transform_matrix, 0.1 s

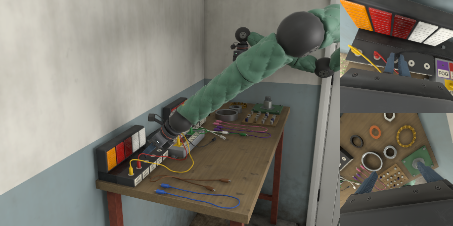R 886 5 256, 0 0 -100, 0 -100 0, 110. L 672 908 81, 65 28 -71, 39 -92 0, 12. Camera -275 1626 604, 71 -64 -30, -67 -74 -3
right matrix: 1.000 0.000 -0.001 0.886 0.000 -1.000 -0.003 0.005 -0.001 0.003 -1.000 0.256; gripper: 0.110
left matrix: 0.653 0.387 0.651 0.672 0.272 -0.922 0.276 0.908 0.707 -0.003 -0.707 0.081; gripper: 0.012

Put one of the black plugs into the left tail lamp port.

right matrix: 1.000 0.000 -0.003 0.887 0.000 -1.000 -0.003 0.005 -0.003 0.003 -1.000 0.256
left matrix: 0.656 0.386 0.649 0.671 0.271 -0.922 0.275 0.906 0.705 -0.004 -0.710 0.080; gripper: 0.000
